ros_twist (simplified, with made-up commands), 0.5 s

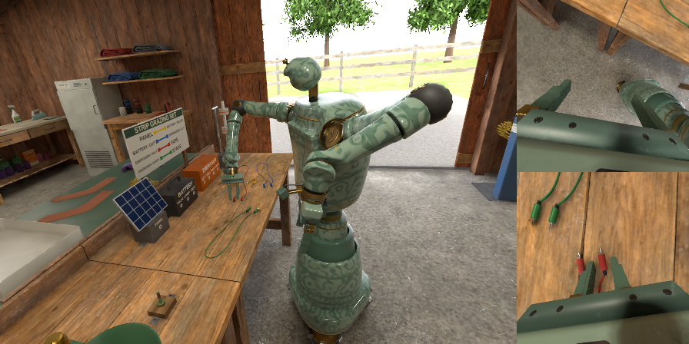R 443 -179 15, 10 48 -87, 98 -20 0, 28. L 316 456 198, 23 -8 -97, -30 -95 1, 110. Base. Camera 532 1038 669, -17 -90 -40, -97 22 -9

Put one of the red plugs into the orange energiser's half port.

right_twist: {linear: {x: 0.001, y: 0.000, z: 0.000}, angular: {x: -0.01, y: 0.00, z: 0.00}}
right_gripper: {position: 0.000}
left_twist: {linear: {x: 0.000, y: 0.000, z: 0.000}, angular: {x: 0.00, y: 0.00, z: 0.00}}
left_gripper: {position: 0.110}
cmd_vel: {linear: {x: 0.000, y: 0.000}, angular: {z: 0.000}}
